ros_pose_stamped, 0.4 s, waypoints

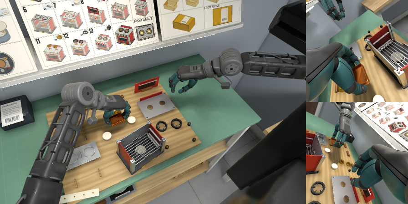R 471 -192 212, 18 20 -96, 62 74 27, 15, tips 15 32 125, 24 62 125, 7 62 125, -10 40 66. L 513 57 138, 1 -2 -100, 1 100 -2, 51, tips 15 -11 125, 24 -76 125, 7 -77 125, -10 -41 61. Base. Camera 113 222 798, 48 -39 -79, -55 -83 9
right_pose: {position: {x: 0.4708, y: -0.1917, z: 0.2119}, orientation: {x: 0.339, y: 0.931, z: 0.125, w: 0.050}}
right_gripper: {position: 0.0148}
right_thumb: {thumb_x: 0.0148, thumb_y: 0.0321, thumb_z: 0.1247}
right_index: {index_x: 0.0242, index_y: 0.0616, index_z: 0.1254}
right_middle: {middle_x: 0.0067, middle_y: 0.0620, middle_z: 0.1253}
right_ring: {ring_x: -0.0099, ring_y: 0.0402, ring_z: 0.0658}
left_pose: {position: {x: 0.5129, y: 0.0569, z: 0.1384}, orientation: {x: 0.007, y: 1.000, z: -0.011, w: 0.005}}
left_gripper: {position: 0.0507}
left_thumb: {thumb_x: 0.0148, thumb_y: -0.0107, thumb_z: 0.1247}
left_index: {index_x: 0.0242, index_y: -0.0762, index_z: 0.1250}
left_middle: {middle_x: 0.0067, middle_y: -0.0767, middle_z: 0.1252}
left_ring: {ring_x: -0.0097, ring_y: -0.0411, ring_z: 0.0609}
base: {forward: 0.0000, left: 0.0000, turn_left: 0.000}

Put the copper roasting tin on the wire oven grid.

right_gripper: {position: 0.0153}
right_thumb: {thumb_x: 0.0146, thumb_y: 0.0322, thumb_z: 0.1246}
right_index: {index_x: 0.0242, index_y: 0.0617, index_z: 0.1254}
right_middle: {middle_x: 0.0067, middle_y: 0.0621, middle_z: 0.1253}
right_ring: {ring_x: -0.0099, ring_y: 0.0402, ring_z: 0.0659}
left_pose: {position: {x: 0.4205, y: 0.0272, z: 0.1421}, orientation: {x: -0.022, y: 1.000, z: -0.014, w: 0.000}}
left_gripper: {position: 0.0363}
left_thumb: {thumb_x: 0.0169, thumb_y: -0.0157, thumb_z: 0.1237}
left_index: {index_x: 0.0240, index_y: -0.0738, index_z: 0.1246}
left_middle: {middle_x: 0.0066, middle_y: -0.0741, middle_z: 0.1247}
left_ring: {ring_x: -0.0098, ring_y: -0.0411, ring_z: 0.0608}
base: {forward: 0.0000, left: 0.0001, turn_left: 0.000}
